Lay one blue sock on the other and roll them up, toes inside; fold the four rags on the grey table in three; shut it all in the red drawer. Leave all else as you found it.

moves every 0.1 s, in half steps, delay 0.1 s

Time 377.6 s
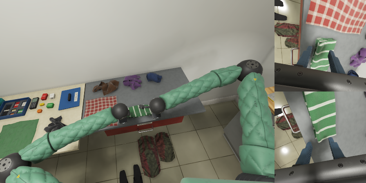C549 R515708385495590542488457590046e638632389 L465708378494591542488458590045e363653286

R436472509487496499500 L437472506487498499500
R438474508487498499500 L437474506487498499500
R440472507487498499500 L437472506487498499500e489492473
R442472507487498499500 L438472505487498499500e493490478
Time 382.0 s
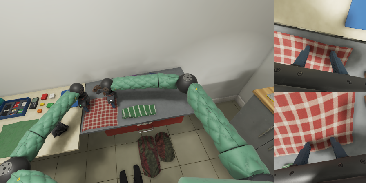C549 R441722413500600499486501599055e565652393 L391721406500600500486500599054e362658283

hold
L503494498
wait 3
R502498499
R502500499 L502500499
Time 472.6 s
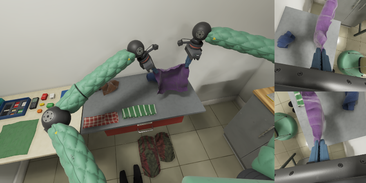C549 R569647424483598498488500599003e683608357 L523648416552585511518501402002e401635330

L503496493
R498496497
hold
hold
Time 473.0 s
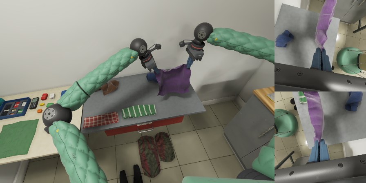C549 R570647423483598496484501599003e684610357 L524647415549587508517500401002e404631332

hold
hold
R497496495 L496498498
R495496496 L496498498
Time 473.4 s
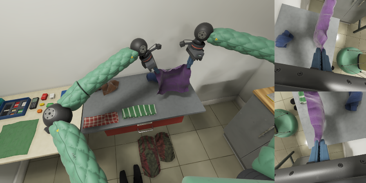C549 R570647423482598496484501599003e685611357 L524647416549587508517500401002e404631332

hold
hold
hold
hold
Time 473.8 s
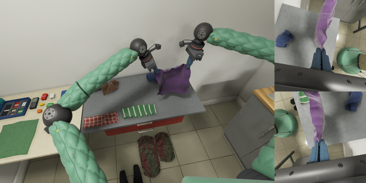C549 R570647423483598496484501599003e684610357 L524647416549587508517500401002e404632332

hold
hold
hold
hold
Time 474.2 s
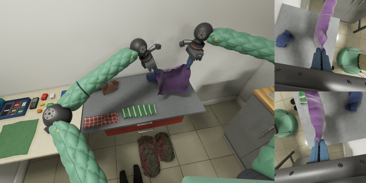C549 R570647423483598496484501599003e684610357 L524647416549587508517500401002e404631332

hold
hold
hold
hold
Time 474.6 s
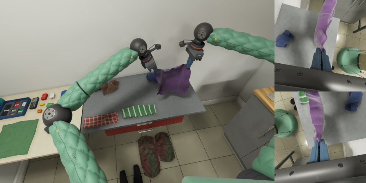C549 R570647423483598496484501599003e684610357 L524647416549587508517500401002e404631332

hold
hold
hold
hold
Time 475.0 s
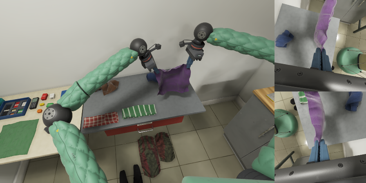C549 R570647423483598496484501599003e684610357 L524647416549587508517500401002e404632332

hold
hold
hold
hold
R506502487502498499500e498500501 L501500487501502502500
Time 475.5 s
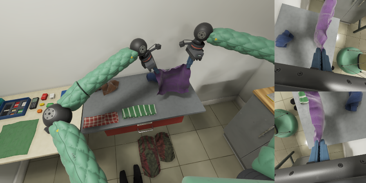C549 R570647423483598496484501599003e684610357 L524647416549587508517500401002e404631332

R512506478 L503506476499502503500
R514506474 L504506471498500504500
R511508473501500497500 L506506472499500506500
R512508475 L504508473
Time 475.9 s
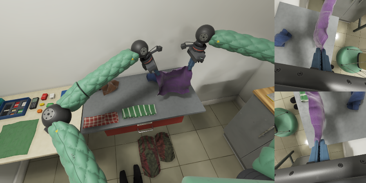C549 R572649420483598497483500599003e688611355 L525649412547588508516500401002e403631331

R512508475 L502508474499500503500
R512508475 L504508473499500503500
R512508475 L506508472499502506500
R512510475501500497500 L504510473499502506500
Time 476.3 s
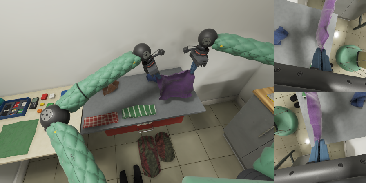C549 R575651415484599497483500599003e691614352 L526651407545589508517500401002e402631330

R513514472e508506494 L506514472499500506500
R511516473 L504514473499500506500
R511516473 L506514472499500506500
R512516475501498497500 L507516474499500506500
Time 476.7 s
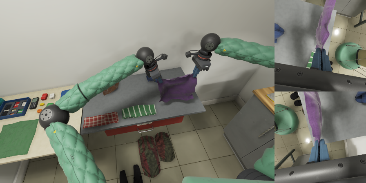C549 R578655410485599498484500599003e695616349 L528655401541591507516500401002e402630329

R511514476 L507516474499500506500
R506506484 L503508483
hold
hold
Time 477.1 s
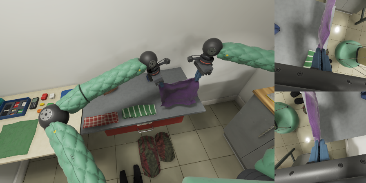C549 R581658405486599498483500599003e698618347 L529658397537593506516500401002e402629329

hold
hold
hold
hold
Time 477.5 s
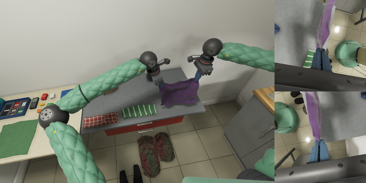C549 R580658405486599498483500599003e698618347 L529658397537593506516500401002e402629329

L498496497
R500496486 L500496486
R504496466 L502496467
R507496452500502500500e513504487 L504496452e493494493
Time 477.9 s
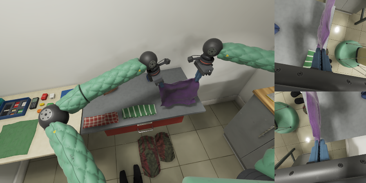C549 R581658404486599498483500599003e699619347 L529658396537593506516500401002e402629329

R506496448 L505496446501502502500
R506494448 L504496449
R506496451 L506496451500500500500
R505500453 L505500453
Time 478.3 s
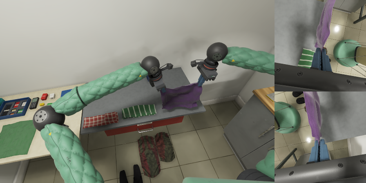C549 R582658394486599498484500599003e703620343 L531658385537593507516501401002e399627326

R504504456 L504504456
R507506460e511506488 L504506459
R507508460 L504508459
R506508458 L504508456
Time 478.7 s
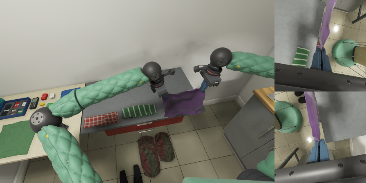C549 R584659385486599498484500599003e707622339 L532659376537593507516501401002e397627324

R506506458 L504508459
R504512466 L502512467
R502522482 L501522480e498508501
R501530490 L501530490e498514504
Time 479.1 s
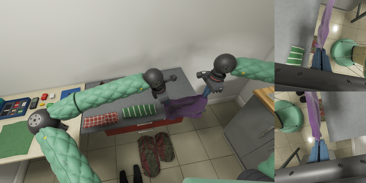C549 R585662377486599498484500599003e710625336 L533662368537593507516501401002e395627323

R500532493 L500532493
R499532491 L499532491
R499530491 L499530491
R500528493 L500530493
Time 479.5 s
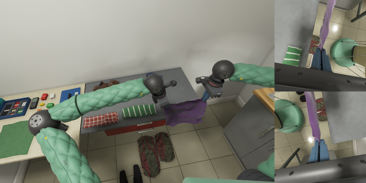C549 R585670375486599497484500599003e711629336 L533669366537593506516500401002e394630323

R500530493 L500532493
R499524498 L499524498
R497514509497500499500e492496510 L495514511497502499500
R494504521e484486516 L495506518
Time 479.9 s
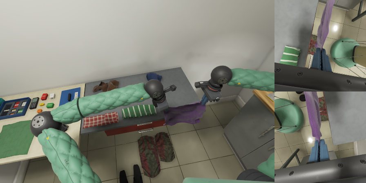C549 R586676374486599498484500599003e712632336 L533676366537593506516500401002e394633323

R493502522497498499500 L494504521496502501500
R494502521496498501500 L496502522496502501500
R497502521496500501500 L496502522496502498500
R497502524496500498500 L495502525496502498500
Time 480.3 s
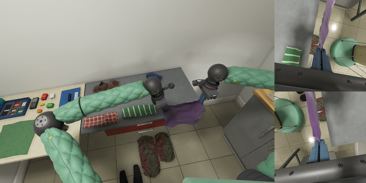C549 R585678379487599494483503598003e710630338 L532678371537593502515497401002e395636325

R493504529496500498500 L493504529496502501500
R491506533494498499500 L492506532496502501500e514508514
R493506533494498499500 L493506533494502502500e516508516
R493504533494500499500 L493504533
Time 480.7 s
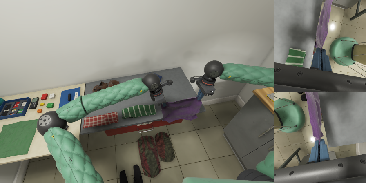C549 R584680386488599490483507598003e706628342 L531680377537593499513493401002e396638327

R493504533496500501500 L493506533497502502500
R493504533497498499500 L493506533494502502500
R493504533496498498500e473488528 L493506533494502502500
R494502523496500498500e477488523 L494502523
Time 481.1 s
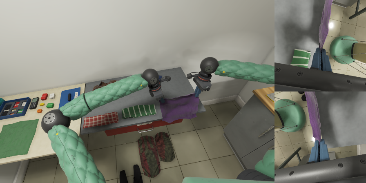C549 R582682394488598486482511598003e702627347 L530681386536593494512489401002e399640330

R497498509 L497500509
L499498498500500500500
hold
hold
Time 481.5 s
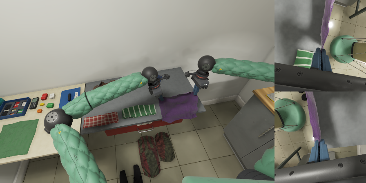C549 R582682398489598485482513598003e700626349 L529682389535593493512488401002e400640331

hold
R497498499
L496498498
L496496498
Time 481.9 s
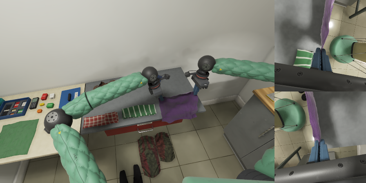C549 R582682398489598485482513598003e700626349 L529682389535593492512488401002e400641331

R498496497
L499496498
L499498498
hold
R497502509497500499500 L496504508497502499500
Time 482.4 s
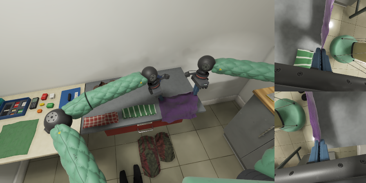C549 R582682398489598485482513598003e700626349 L529682389535593492512488401002e400641331

R496510522494498499500 L494510521494502502500
R494518531493498500500 L494516531493502500500
R492518532493500500500 L495518532493502500500
R493514529494500499500 L494516531493502500500
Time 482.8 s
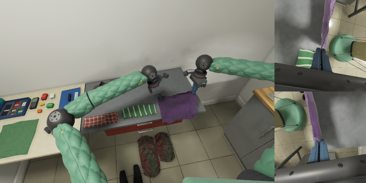C549 R581685403489598481481517597003e697626352 L528685394535593489510484402002e402643333

R493514529494498499500e469498530 L493514529494502502500
R494516531494498499500e467494529 L493516529494502502500
R494516531493500497500 L494516531494504502500
R494514531493500497500 L495516532493502500500
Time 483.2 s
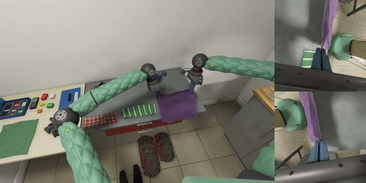C549 R580689410490597476481522596003e692625357 L527689401534592483509479403002e406646336

R495516532493498500500 L493516533493502500500
R494518531493498500500 L491518530496502501500
R493522529494500499500 L494522528496502501500e528514520
R492522527496500498500 L494524528496502501500e528518520
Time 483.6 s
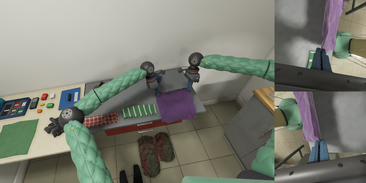C549 R579694417491595470480528594003e687626362 L526694409533592477507474404002e410650340

R494522528496500498500 L493522529496502501500e528526520
R494524528496498501500 L493524529496502501500e532524522
R493524529496498501500 L494524528494502502500
R494524531494500499500 L494524528494502502500
